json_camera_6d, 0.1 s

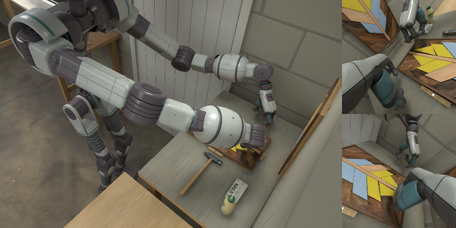R 369 164 1192, -3 69 73, 65 -54 53, 0, tips 43 68 106, 24 67 156, 8 55 103. L 475 30 1330, -2 69 73, -35 -69 64, 28, tips 24 -25 133, 25 -92 135, 9 -54 93. Base. Camera 1897, 3 -69 -73
{"right": {"position": [0.369, 0.164, 1.192], "rotation": [-0.755, -0.489, 0.436, 0.655, -0.537, 0.532], "gripper": 0.000, "thumb": [0.043, 0.068, 0.106], "index": [0.024, 0.067, 0.156], "middle": [0.008, 0.055, 0.103]}, "left": {"position": [0.475, 0.030, 1.330], "rotation": [-0.937, 0.238, -0.256, -0.349, -0.688, 0.636], "gripper": 0.028, "thumb": [0.024, -0.025, 0.133], "index": [0.025, -0.092, 0.135], "middle": [0.009, -0.054, 0.093]}, "base": [0.000, 0.000, 0.000]}

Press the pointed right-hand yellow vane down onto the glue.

{"right": {"position": [0.369, 0.164, 1.192], "rotation": [-0.755, -0.490, 0.435, 0.655, -0.536, 0.532], "gripper": 0.000, "thumb": [0.031, 0.056, 0.103], "index": [0.025, 0.064, 0.155], "middle": [0.008, 0.054, 0.096]}, "left": {"position": [0.475, 0.030, 1.330], "rotation": [-0.937, 0.238, -0.256, -0.349, -0.688, 0.636], "gripper": 0.028, "thumb": [0.024, -0.024, 0.133], "index": [0.025, -0.092, 0.135], "middle": [0.009, -0.054, 0.093]}, "base": [0.000, 0.000, 0.000]}
